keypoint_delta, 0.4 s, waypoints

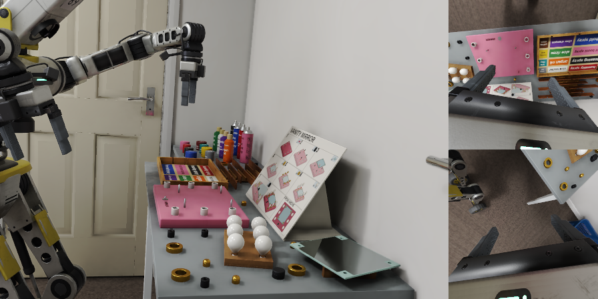R -348 189 846, 30 94 15, 92 -24 -32, 110. L -105 109 1387, 0 100 0, 11 0 99, 110. Base. Camera 430, 2 18 98, 100 -8 0

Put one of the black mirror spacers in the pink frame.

R518557564536459588487513493 L500500500500500500500500500
